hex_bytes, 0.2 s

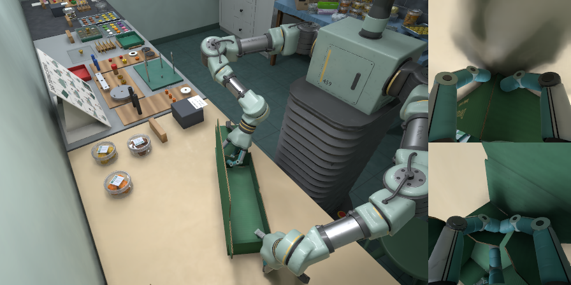R 40 769 644, -41 87 -27, 91 40 -7, 1, tips 0 -6 131, 3 4 131, -14 -2 132. L 146 794 317, -10 91 39, -32 34 -88, 17, tips 0 10 124, 20 -13 139, -10 -13 127. Base. Camera 805, -1 72 70, 100 2 0

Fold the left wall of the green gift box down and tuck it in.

7EE7C381E7BE78F720F058008008008008008008008008008B07718037B87B173AFAF80080080081D7EE81E800800800800800800
